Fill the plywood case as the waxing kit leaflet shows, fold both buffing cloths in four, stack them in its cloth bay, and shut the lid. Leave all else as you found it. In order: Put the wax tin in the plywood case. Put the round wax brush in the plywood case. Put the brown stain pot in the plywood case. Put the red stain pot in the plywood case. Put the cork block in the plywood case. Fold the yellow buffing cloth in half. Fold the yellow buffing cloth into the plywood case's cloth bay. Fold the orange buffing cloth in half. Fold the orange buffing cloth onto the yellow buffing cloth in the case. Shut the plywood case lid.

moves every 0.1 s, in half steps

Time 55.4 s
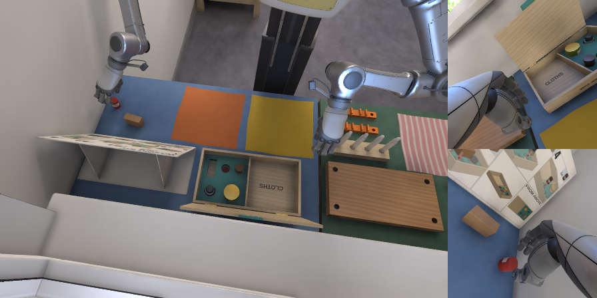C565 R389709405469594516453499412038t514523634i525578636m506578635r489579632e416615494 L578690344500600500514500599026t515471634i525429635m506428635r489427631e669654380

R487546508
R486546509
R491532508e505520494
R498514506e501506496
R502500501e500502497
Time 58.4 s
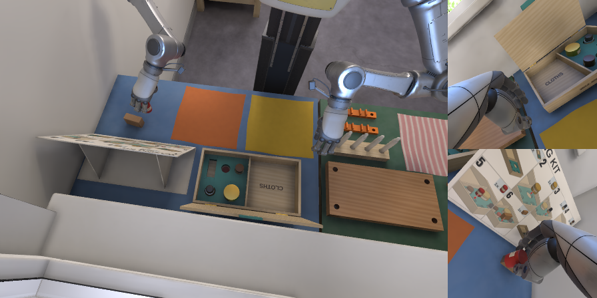C565 R429699386468594512463499407022t516532633i527572636m507569635r489564632e418628482 L578690344500600500514500599026t515471634i525429635m506428635r489427631e669654380

R598498454500490500500t504535485
R595498451500490500500t504535485e526562432
R593500447501492498500t504535485e530558425
R589498442501492498500t504535485e535558421
R586498440498492499500t504535485i495474490e539554419
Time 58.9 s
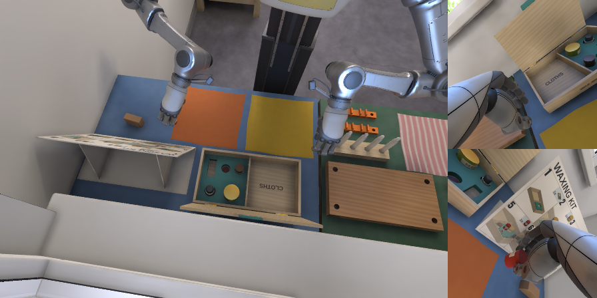C565 R454699373467594510471500404022t516532633i527572636m507569635r489564632e427646464 L578690344500600500514500599026t515471634i525429635m506428635r489427631e669654380

R584498438498492499500t504535485e543550417
R584498436500492500500t504535485e547542415
R582498434500492500500t504535485e549536412
R581498433498492499500t504535485e551528413
R581498433498492499500t504535485e553524417
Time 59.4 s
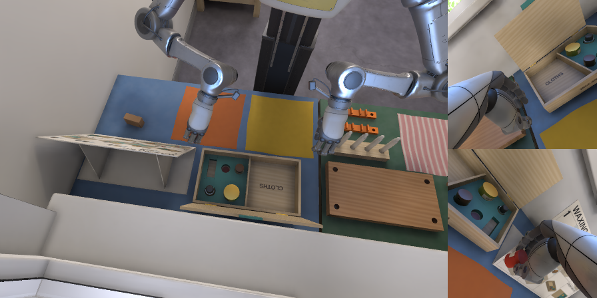C565 R474699357466594508477500403022t516532633i527572636m507569635r489564632e440657441 L579690344500600500514500599026t515471634i525429635m506428635r489427631e669654380

R581498433498492499500t504535485e557518418
R580498435500492500500t504535485e559514419
R581500436500492500500t504535485e559510422
R571512443498492499500t504535485e556506437
R555532457t504535486e546508459
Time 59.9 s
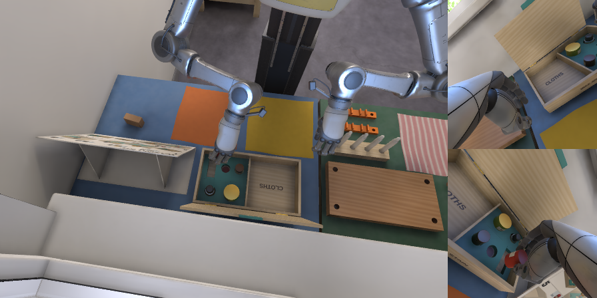C565 R498700337465594505485500401022t516532633i527572636m507569635r489564632e456661421 L579690344500600500514500599026t515471634i525429635m506428635r489427631e669654380

R534546475498496499500t504535486
R513550490t504535485
R500538500t504535485
R498520503t504535485
Rt504535486
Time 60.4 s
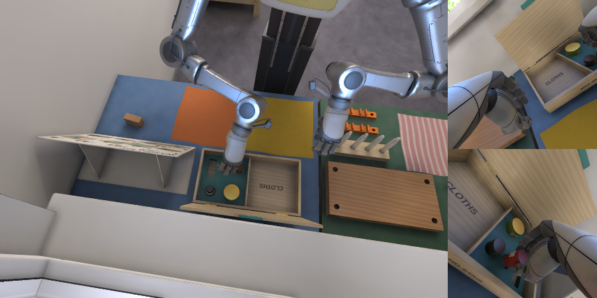C565 R503710333466594504486500401022t516532634i527572636m507569635r489564632e461663419 L579690344500600500514500599026t515471634i525429635m506428635r489427631e669654380

Rt504535486
Rt504535486
R498500503498500499500t504535486
R495502506496500495500t504535485
R494506505494500491500t504535485
R494508505493500492500t504535485
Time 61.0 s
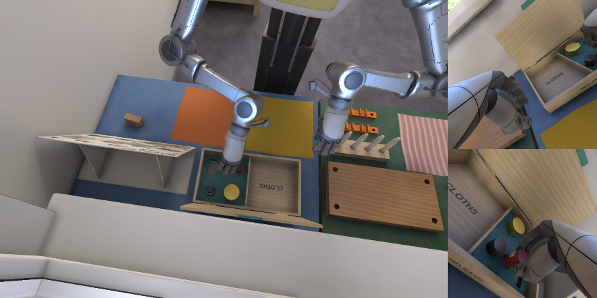C565 R502711333469595502486498401022t516532634i527572636m507569635r489564632e460663421 L579690344499600500514500599026t515471634i525429635m506428635r489427631e669654380

R495508504496500495500t504535486
R498508503t504535486
R499508502t504535486
R500508503t504535486
R500508503t504535486
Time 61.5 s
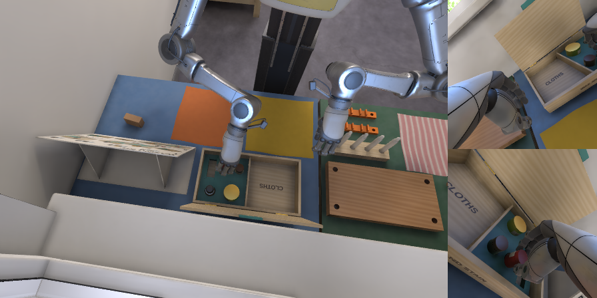C565 R502714333471596501486497401022t516532634i527572636m507569635r489564632e459664423 L579690344500600500514500599026t515471634i525429635m506428635r489427631e669654380

R500508503t504534486
R500510503t504534486
R500510503t504534486
R500508503t504534486
R499508502t504534486
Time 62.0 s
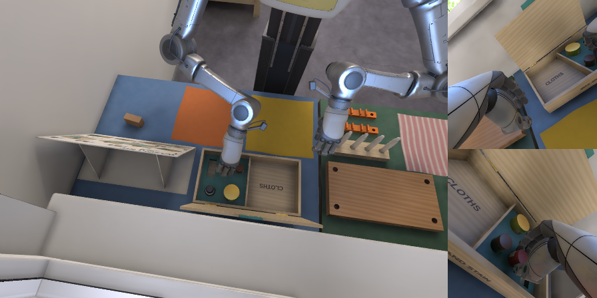C565 R502717333471596501486497401022t516532634i527572636m507569635r489564632e460665424 L579690344500600500514500599026t515471634i525429635m506428635r489427631e669654380

R499506502t504534486e498496496
Rt504535485
Rt504535485
Rt504534485
Rt504534485
Rt502518495i497486496m500494498
Rt500500501i500499500m500499500
R499500502t500499500i500501500m500501500r500501500
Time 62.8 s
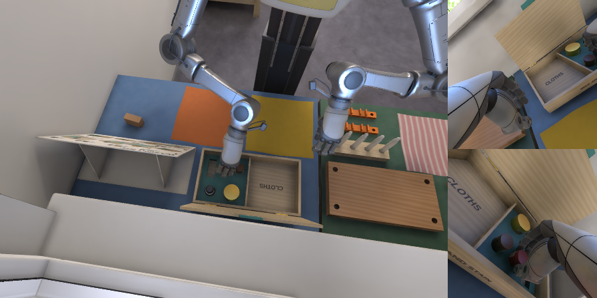C565 R502717333471596501486497401025t515530634i527572636m506569635r489564632e460664423 L579690344499600500514500599026t515471634i525429635m506428635r489427631e669654380

hold
R499500504t500500499i500501500m500501500r500502500
Ri500501500m500501500r500502500
Rt499496500i500505500m500505500r500506500
Rt499495500i499506499m500507499r500509500
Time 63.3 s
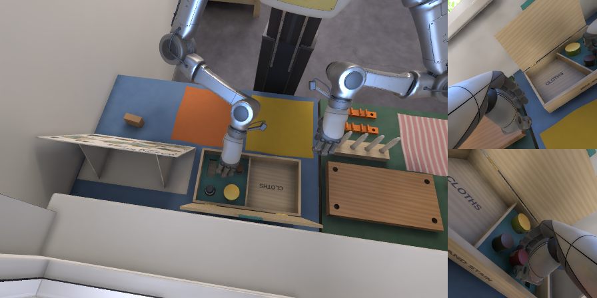C565 R502718334471596501486497401029t515529634i527575636m506572635r489567632e460664423 L579690344499600500514500599026t515471634i525429635m506428635r489427631e669654380

R499484502i498504499r500510500
R498458503i499500499m500502500
R490440513500504500500i499498500
R479440531500512500500
R461456551500522500500e478500529
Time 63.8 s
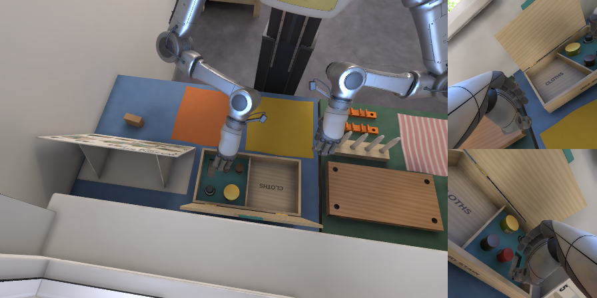C565 R499707336472596502482497402037t514524634i525578635m506577635r489577632e457663425 L579690344499600500514500599026t515471634i525429635m506428635r489427631e669654380

R448476569500530500500i500499500e479506544
R441492578500536500500e482512560
R438498581500538500500e488514566
R432500579500538500500e488510566
R429500574500538500500e486506562
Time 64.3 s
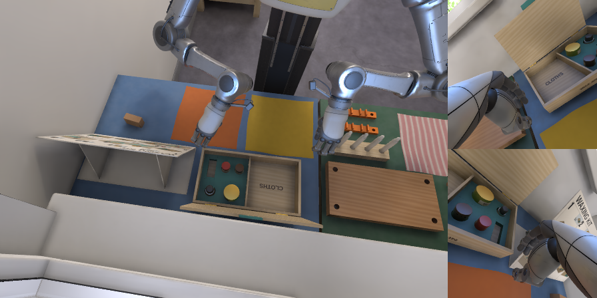C565 R482704358475596510450496414036t514524634i525577635m506577635r489577632e452666441 L579690344499600500514500599026t515471634i525429635m506428635r489427631e669654380

R428502561502536501500
R433502549502536501500
R434500540500536500500
R433500532500538500500e496500522
R433500525500538500500e496498512
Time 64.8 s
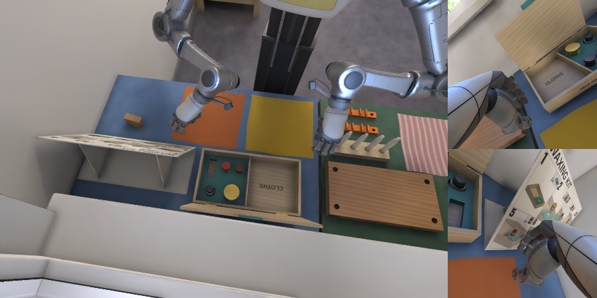C565 R466704368480597517426497432036t514524634i525577635m506577635r489577632e450666452 L579690344500600500514500599026t515471634i525429635m506428635r489427631e669654380

R430500522502536501500
R430498520500536500500
R428498516500538500500
R428498516500536500500
R428500516500536500500e492494497
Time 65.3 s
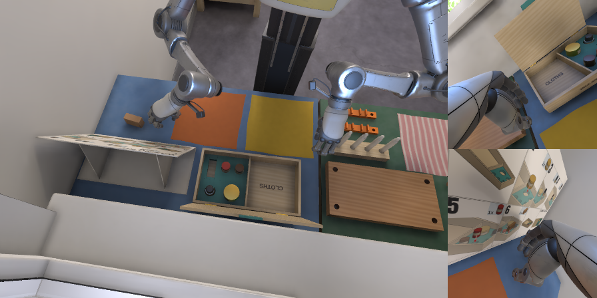C565 R445704373490597523407498464036t514524634i525577635m506577635r489577632e449666455 L579690344500600500514500599026t515471634i525429635m506428635r489427631e669654380

R427500517500536500500e490492493
R428498516500536500500e493494490
R428498516500536500500
R428498516500536500500
R429496514499536502500e516508479
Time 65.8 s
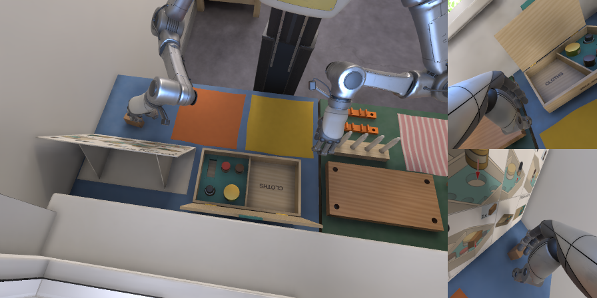C565 R427705377498597525400500495036t514524634i525577635m506577635r489577632e448665453 L578690344500600500514500599026t515471634i525429635m506428635r489427631e669654380

R429496514499536502500e537522471
R431498515500536500500e543522463
R435502516502536501500e535514457
R448508516500528503500e521506466
R464518515500518503500
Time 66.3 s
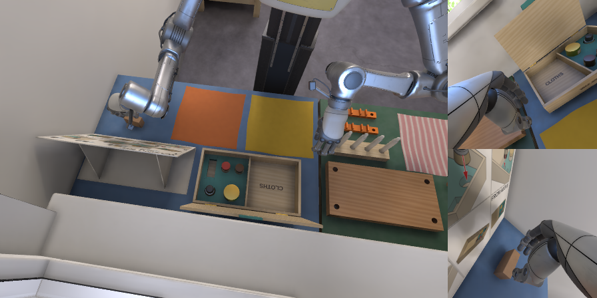C565 R409706380507597524404500529036t514524634i525577635m506577635r489577632e456669445 L578690344500600500514500599026t515471634i525429635m506428635r489427631e669654380

R479516511499508502500
R492508507
hold
R502498501502500501500
hold
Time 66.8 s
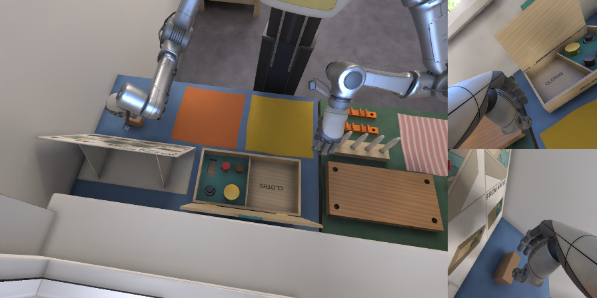C565 R407708382508597524405500531036t514524634i525577635m506577635r489577632e456669445 L578690344500600500514500599026t515471634i525429635m506428635r489427631e669654380

hold
R502498501
hold
R504498501
hold
hold
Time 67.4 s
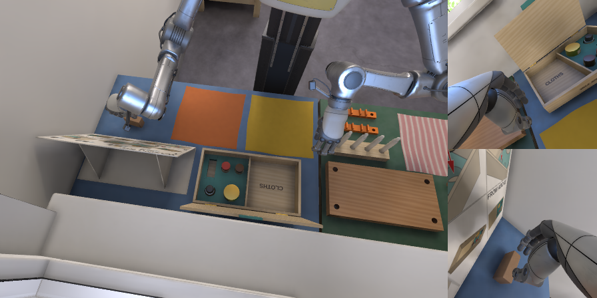C565 R407708381507597524405500531036t514524634i525577635m506577635r489577632e456669444 L578690344500600500514500599026t515471634i525429635m506428635r489427631e669654380

R502498501
hold
Rt500498500i500503500m500503500r500503500
Rt499494500i500506500m500506500r500507500
Rt498491500i500510500m500510500r500510500
Rt498489500i500511500m500511500r500511500
Rt498489500i500511500m500511500r500511500
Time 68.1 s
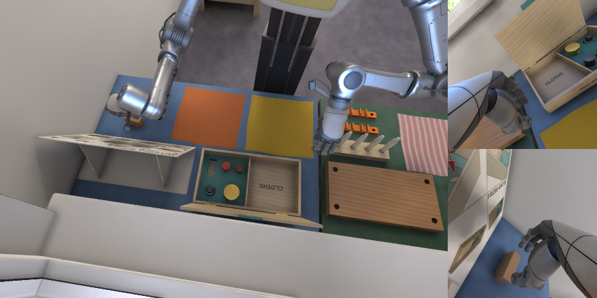C565 R407708381507597524405500531057t513514634i525588635m506588635r489589632e456669444 L578690344500600500514500599026t515471634i525429635m506428635r489427631e669654380

Rt498489500i500511500m500511500r500511500
Rt498489500i500511500m500511500r500511500
hold
hold
hold
R500502503
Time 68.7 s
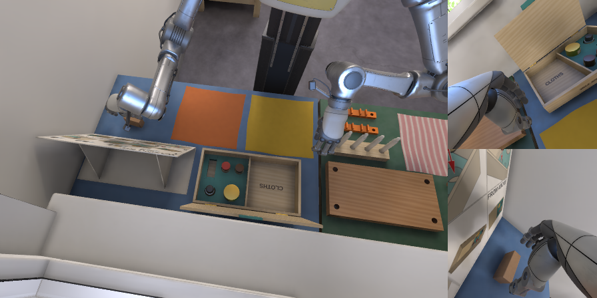C565 R407708381507597524405500531082t511502634i525600635m506600635r489601632e456669444 L578690344500600500514500599026t515471634i525429635m506428635r489427631e669654380

R502522507
R506542512
R506548515
R503542512
R502524507
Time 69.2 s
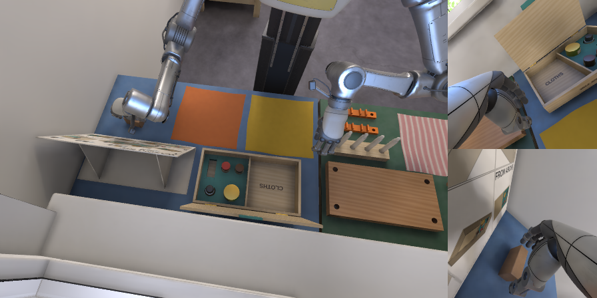C565 R408717384507597524405500531083t511502634i525600635m506600635r489601632e459671447 L578690344500600500514500599026t515471634i525429635m506428635r489427631e669654380

R502508504
hold
hold
Rt500502500i500497500m500498500
Rt501506500i500494500m500495500r500496500
Rt501509500i500491500m500491500r500493500
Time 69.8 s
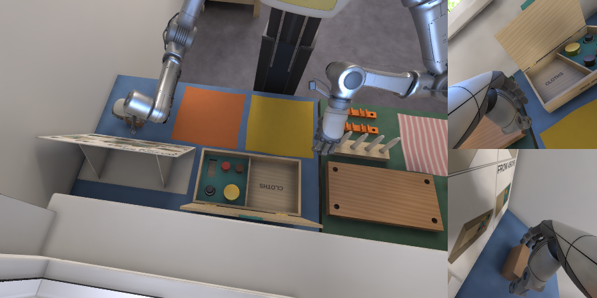C565 R408719384507597524405500531079t511503634i525598635m506599635r489601632e459671447 L578690344500600500514500599026t515471634i525429635m506428635r489427631e669654380

Rt502510500i500490500m500489500r500490500
Rt502510500i500494500m500489500r500489500
Rt500501500i500499500m500501500
Rt501516499i499492500m500498499
Rt502531496i499484499m500493499
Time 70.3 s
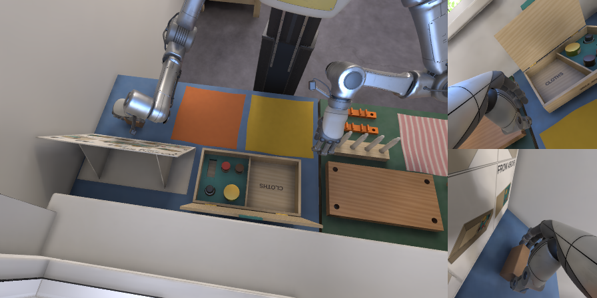C565 R408719384507597524405500531067t512509634i525592635m507592635r489587632e459671447 L578690344500600500514500599026t515471634i525429635m506428635r489427631e669654380

R502492501t503542491i498477497m500488498
R502468501t503539492i498476497m500487498
R502440501t503540490i498473496m499484497r500498500
R510420497t503540491e502500484
R520414493500498500500t503540490e555518454
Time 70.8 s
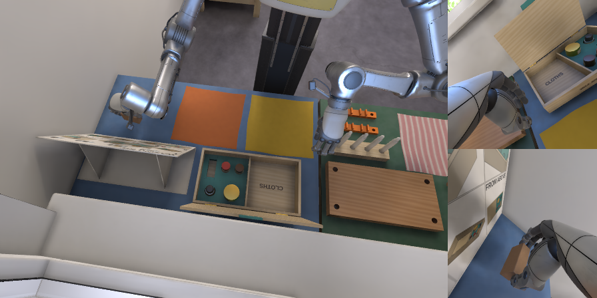C565 R408710384507597524405500531064t512512634i525592635m507593635r489586632e459671446 L578690344500600500514500599026t515471634i525429635m506428635r489427631e669654380

R537436488500484500500t503540491e584528456
R554466485502470501500t503539491i498474496m500485498e575524481
R566484482502464501500t502537492i498475497e552518504
R574496478502462501500t502535493i498476497m500486498e538516516
R575500477500462500500t502534493i498477497e528512519
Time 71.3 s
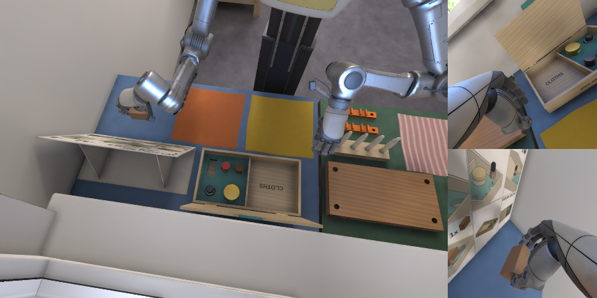C565 R423698379500597525400499505064t512512634i525592635m507592635r489585632e476677443 L579690344500600500514500599026t515471634i525429635m506428635r489427631e669654380

R577500475501464498500t502533493i498478497m499487498e525510519
R578500474501464498500t502532494
R577500475500462500500t502532494
R577500475498462499500t502533494m500487498
R577500478500464497500t502534493
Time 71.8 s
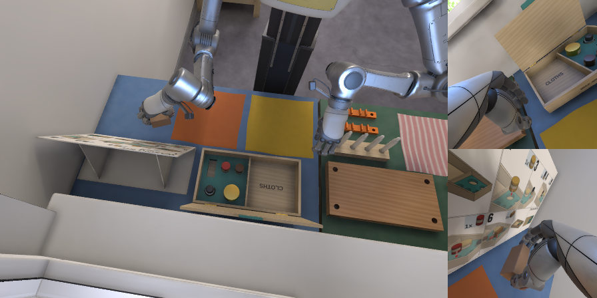C565 R443698372492597524404499471064t512512634i525592635m506592635r489585632e482679449 L579690344500600500514500599026t515471634i525429635m506428635r489427631e669654380

R575498477500464500500t502534493e512504511
R575498477500464500500t502534493e506502509
R575500477500462497500t502534493i499477497
R575500477500462497500t502535493
R572500474500464500500t502535493
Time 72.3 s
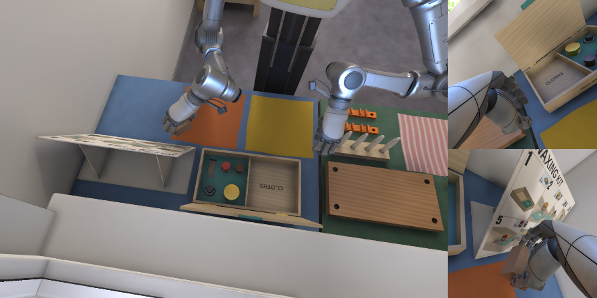C565 R464698365484597520420499440064t512512634i526591635m507592635r489585632e486680452 L579690344500600500514500599026t515471634i525429635m506428635r489427631e669654380

R568498474500464500500t502534493
R562498472498462499500t502534493
R556500469500462497500t502534493e489498492
R552500464500464497500t502534493e475494481
R547498455498464499500t502534493e467490470
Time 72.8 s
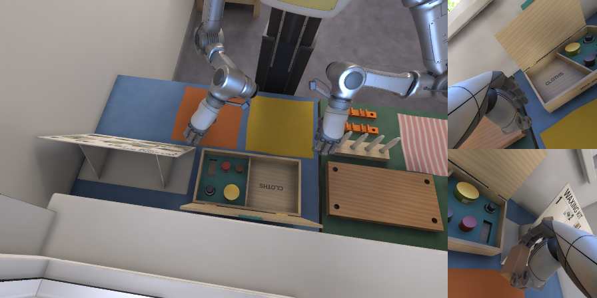C565 R481699356478597514446499416064t512512634i526591635m507592635r489585632e484680450 L579690344499600500514500599026t515471634i525429635m506428635r489427631e669654380

R539498445498464499500t502534493i498478497e472488461
R532500439501464498500t502534493
R521500436500462497500t502534493
R514504435498464499500t502534493
R508518446498470499500t502534493
